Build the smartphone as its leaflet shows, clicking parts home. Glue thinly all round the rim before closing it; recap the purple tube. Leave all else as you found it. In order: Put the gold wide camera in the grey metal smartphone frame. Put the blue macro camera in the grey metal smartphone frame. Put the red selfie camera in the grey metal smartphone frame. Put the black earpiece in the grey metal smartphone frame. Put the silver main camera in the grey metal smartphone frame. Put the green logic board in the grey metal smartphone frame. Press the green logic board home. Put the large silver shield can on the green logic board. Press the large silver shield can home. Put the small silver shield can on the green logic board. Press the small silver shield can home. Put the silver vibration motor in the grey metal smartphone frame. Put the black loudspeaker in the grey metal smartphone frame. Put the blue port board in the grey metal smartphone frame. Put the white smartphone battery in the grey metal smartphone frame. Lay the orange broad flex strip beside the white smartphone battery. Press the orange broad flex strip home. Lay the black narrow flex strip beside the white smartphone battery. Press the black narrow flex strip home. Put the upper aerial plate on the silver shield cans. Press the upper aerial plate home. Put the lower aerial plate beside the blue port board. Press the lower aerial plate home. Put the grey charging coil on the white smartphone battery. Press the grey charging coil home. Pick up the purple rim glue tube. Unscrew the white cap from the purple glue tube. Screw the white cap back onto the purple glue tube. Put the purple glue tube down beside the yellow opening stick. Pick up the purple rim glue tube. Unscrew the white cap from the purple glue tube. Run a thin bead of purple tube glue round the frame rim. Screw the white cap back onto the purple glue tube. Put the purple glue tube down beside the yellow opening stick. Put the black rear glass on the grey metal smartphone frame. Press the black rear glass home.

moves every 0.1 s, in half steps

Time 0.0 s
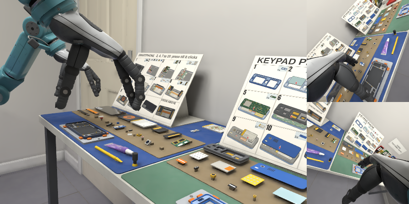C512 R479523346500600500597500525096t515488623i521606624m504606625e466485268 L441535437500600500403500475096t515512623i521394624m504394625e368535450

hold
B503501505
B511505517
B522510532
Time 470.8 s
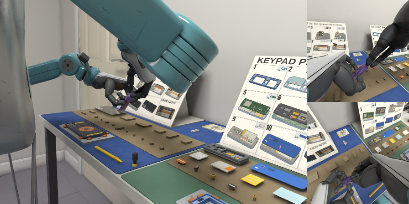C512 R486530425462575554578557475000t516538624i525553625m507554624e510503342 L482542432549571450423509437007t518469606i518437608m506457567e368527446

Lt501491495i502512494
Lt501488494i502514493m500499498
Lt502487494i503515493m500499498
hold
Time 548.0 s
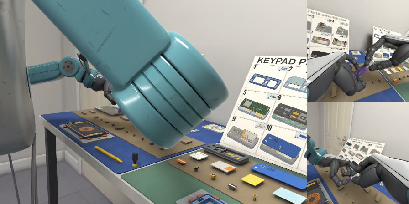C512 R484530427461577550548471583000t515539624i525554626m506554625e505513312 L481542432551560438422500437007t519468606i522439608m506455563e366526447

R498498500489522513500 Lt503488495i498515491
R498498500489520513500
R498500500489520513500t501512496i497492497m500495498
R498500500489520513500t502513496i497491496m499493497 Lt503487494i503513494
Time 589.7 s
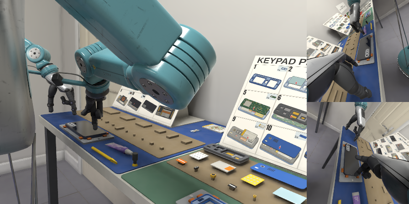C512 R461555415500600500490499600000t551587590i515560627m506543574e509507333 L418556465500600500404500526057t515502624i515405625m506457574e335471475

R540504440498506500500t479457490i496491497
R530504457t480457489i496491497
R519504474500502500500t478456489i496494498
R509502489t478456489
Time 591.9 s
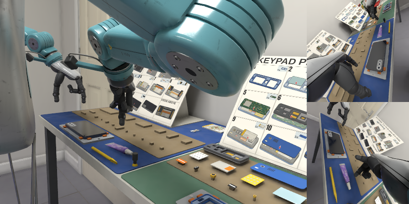C512 R483544394500600500524500597000t551587590i515558627m506543574e516497308 L428544461500600500400500497055t516501624i515406625m506457574e336475475

R543484469500526500500t479458490 L529482487500472500500
R530488479498518498500t479458490i496491497 L519488490500482500500
R515494488t480458490 L510494495500490500500
R504498498500504500500t478456488
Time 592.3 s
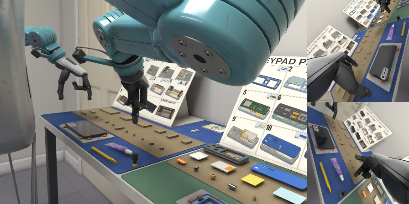C512 R490541390500600500537500593000t551587590i515558627m506543574e516495302 L433541459500600500402499481055t516501624i515406625m506457574e339484474

R500500500t478456489i496493498 L500500500
Rt480458490 L500500500
Rt480458490
Rt478456488
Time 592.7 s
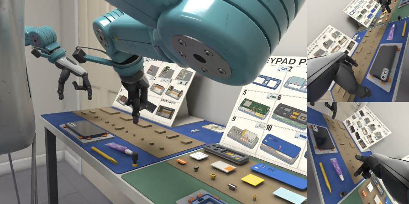C512 R490541390500600500538500593000t552587590i515559627m506543574e516495302 L433541459499600500402499481055t516501624i515406625m506457574e339484474

Rt479458490
Rt479458489
Rt478457489i496492497
Rt479458490
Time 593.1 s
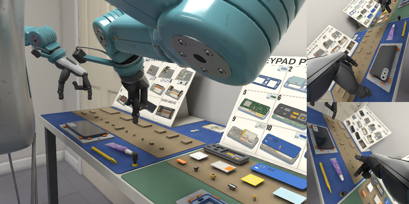C512 R490541390500600500538500593000t551587590i515558627m506543574e516495302 L433541459499600500402499481055t516501624i515406625m506457574e339484474

Rt479458490i496491497
Rt480458490i496494498
Rt478456489
Rt478456488
Rt480458489
Rt480458490
Rt478456488
Rt479458490
Rt480458489
Rt480458490
Rt478456489
Rt479458490
Rt480458490
Rt478456489
Rt478456488
Rt480458489
Rt480458490
Rt480458489
Rt479458490
Rt480457489
Rt480458490
Rt478456489
Rt479458490
Rt480458490
Rt478456489
Rt478456488i496494498
Rt480458489
Rt480458490
Rt480458489
Rt479458490
Rt480457489
Rt480458490
Rt478456489
Rt479458490
Rt480458490
Rt478456489
Rt478456488
Rt480458489
Rt480458490
Rt480458489
Rt479458490
Rt480457489
Rt480458490
Rt478456489
Rt479458490
Rt480458490
Rt478456489
Rt478456488
Rt480457489
Rt480458490
Rt480458489
Rt479458490
Rt480457489
Rt480458490
Rt478456489
Rt479458490
Rt480458490
Rt478456489
Rt478456488
Rt480457489
Rt480458490
Rt480458489
Rt479458490
Rt480457489
Rt480458490
Rt478456489
Rt479458490
Rt480458489
Rt478456489
Rt478456488
Rt480457489
Rt480458490
Rt480457489
Rt478456489
Rt480458490
Rt480458490
Rt478456489
Rt479457490
Rt480457489
Rt478456489
Rt478456489
Rt478456489
Rt480458490
Rt480457489
Rt478456489
Rt480458490
Rt480458490
Rt478456489
Rt480458490
Rt480457489
Rt478456489
Rt478456489
Rt478456489
Rt480458490
Rt480458490
Rt478456488
Rt480458490
Rt480458490
Rt478456489
Rt480458490
Rt479458490
Rt480458490
Rt478456488
Rt478456489
Rt480458490
Rt480458490
Rt478456488
Rt479457490
Rt480457489
Rt478456489
Rt480458490
Rt479458490
Rt480458490
Rt478456488
Rt478456488
Rt480457489
Rt480458490
Rt478456488
Rt479457490
Rt480457489
Rt480458490
Rt478456489
Rt479457489
Rt480458490
Rt478456488
Rt478456488
Rt480457489
Rt480458490
Rt480457489
Rt479457490
Rt480457489
Rt480458490
Rt478456489
Rt480457489
Rt480457489
Rt478456489
Rt478456488
Rt480457489
Rt480458490
Rt480457489
Rt478456489
Rt480457490
Rt480458490
Rt478456489
Rt480457489
Rt480457489
Rt478456489
Rt478456489
Rt478456489
done
